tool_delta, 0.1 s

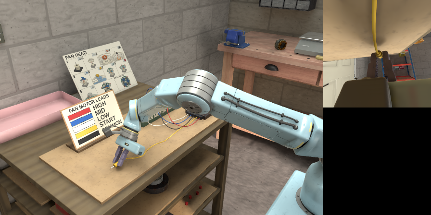R -160 640 858, -41 79 -46, 78 4 -62, 12. Base. Camera 1484, 0 45 89, 100 0 0

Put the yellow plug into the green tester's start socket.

R505490453501511490488
